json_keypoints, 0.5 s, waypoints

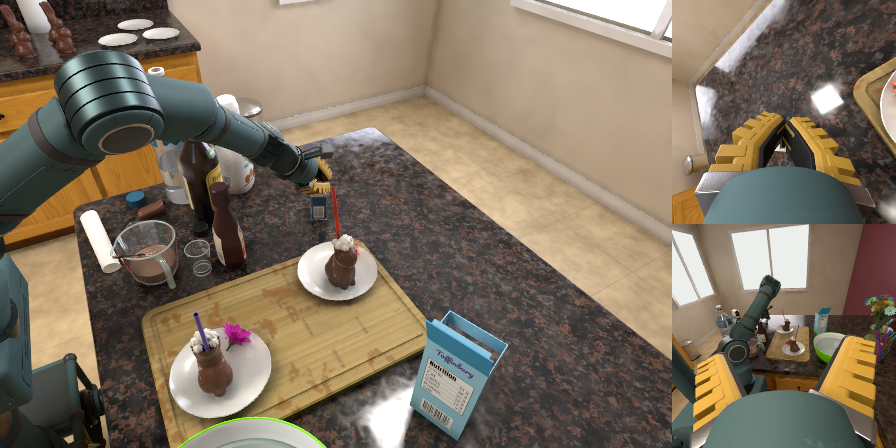R 338 -82 475, -15 99 -7, 98 16 10, 87. L 22 819 122, -5 70 -71, 69 -49 -54, 0. Camera 721 445 689, -65 38 -66, 49 87 2
{"right": {"points": [355.8, -200.2, 483.1, 285.3, -90.2, 469.3, 390.4, -73.5, 480.2]}, "left": {"points": [28.0, 734.5, 207.7, 28.4, 813.8, 117.1, 14.7, 823.6, 127.8]}}

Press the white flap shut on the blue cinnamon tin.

{"right": {"points": [355.6, -200.4, 483.1, 285.1, -90.4, 469.3, 390.2, -73.6, 480.1]}, "left": {"points": [0.0, 746.2, 200.2, 0.4, 825.5, 109.6, -13.4, 835.5, 120.5]}}
